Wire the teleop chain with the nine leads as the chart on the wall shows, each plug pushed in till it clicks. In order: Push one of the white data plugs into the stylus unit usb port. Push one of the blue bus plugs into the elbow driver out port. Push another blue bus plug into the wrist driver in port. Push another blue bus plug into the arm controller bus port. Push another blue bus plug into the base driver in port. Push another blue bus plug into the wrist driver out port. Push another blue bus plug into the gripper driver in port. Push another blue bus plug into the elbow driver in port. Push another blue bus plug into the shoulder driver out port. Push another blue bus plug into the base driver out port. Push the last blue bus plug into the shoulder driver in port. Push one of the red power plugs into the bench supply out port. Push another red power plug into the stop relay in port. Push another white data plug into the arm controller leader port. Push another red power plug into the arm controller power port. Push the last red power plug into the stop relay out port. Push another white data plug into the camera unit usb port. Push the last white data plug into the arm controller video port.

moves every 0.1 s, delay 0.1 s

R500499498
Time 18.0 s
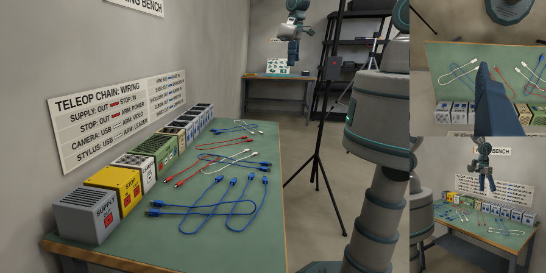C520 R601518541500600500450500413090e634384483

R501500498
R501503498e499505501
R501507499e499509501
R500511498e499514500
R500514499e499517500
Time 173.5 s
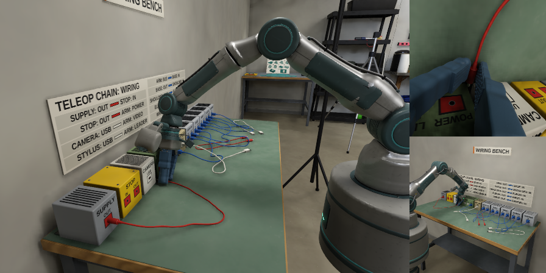C520 R465605427488593464471462412014e551493429

R502504502
R502504502500500499487
hold
hold
hold
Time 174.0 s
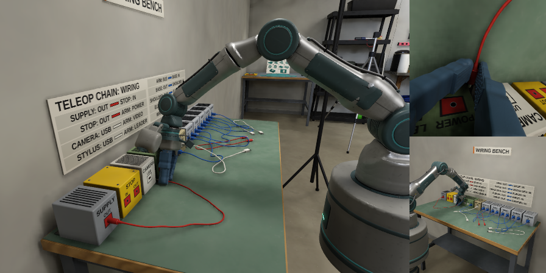C520 R465606427488593464471462412010e551494429

hold
hold
R508499500
R514494499501500500500
R518479497
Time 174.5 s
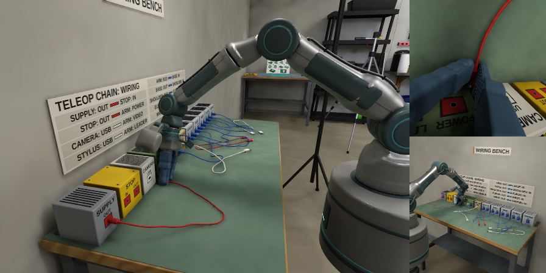C520 R467606427488593464471462412009e552491429

R516464495
R516457491
R514460484501499499500
R507472469504499498500
R499486453507499497500
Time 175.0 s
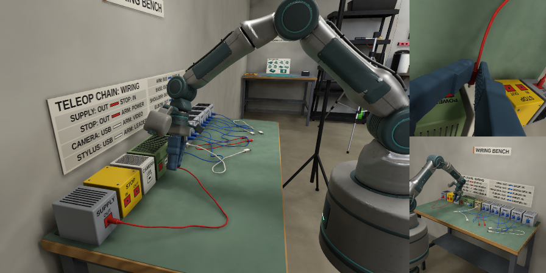C520 R474588421488593466471464411009e562478422

R493498444509498497500
R490503442508498498500
R489507443507498498500
R487508447507499498500
R482512461506499499500
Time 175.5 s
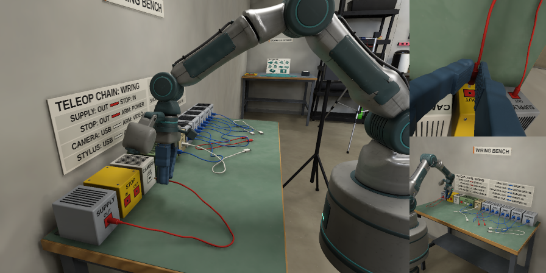C520 R469588394494598479472478406009e558480407

R477517477504499500500
R477518493
R480515502
R489508504
R497502502
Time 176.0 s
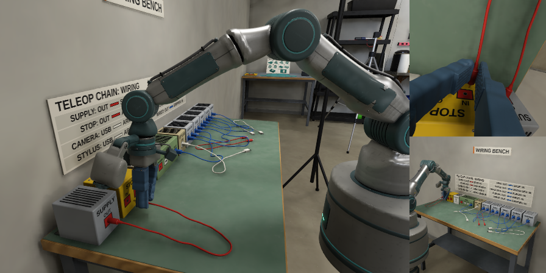C520 R457598383496599486473485405009e547495400

hold
hold
hold
R499498501
R497498503
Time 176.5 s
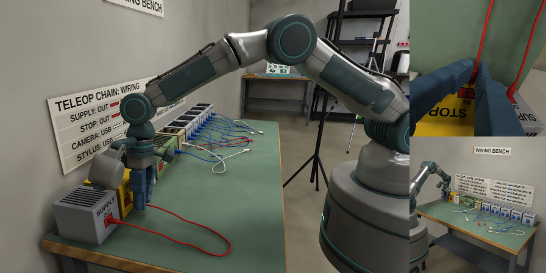C520 R456598384496599485473485405009e547495400

R496498503
R495498503
R496499502
R496499502
R496499502
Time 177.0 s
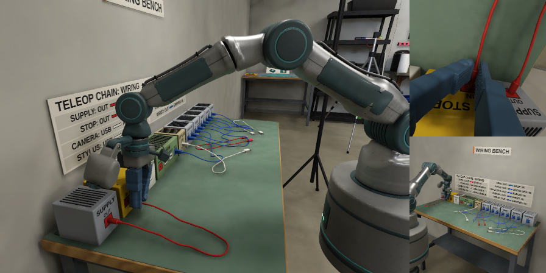C520 R454598385496599485473485405009e545497401

R495499502
R494499502
R493499502
R493499502
hold
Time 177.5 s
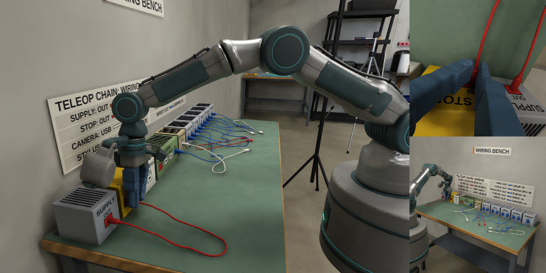C520 R452598385497599486473485405009e543501401

hold
R499499501
R500499500500500501515
R501499500500500501507
hold
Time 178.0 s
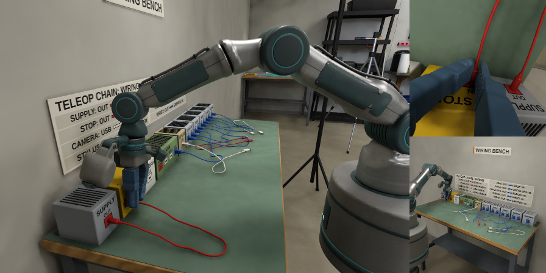C520 R452598385496599486473485405009e544500401

hold
hold
hold
R502494501
R505478500500501500500
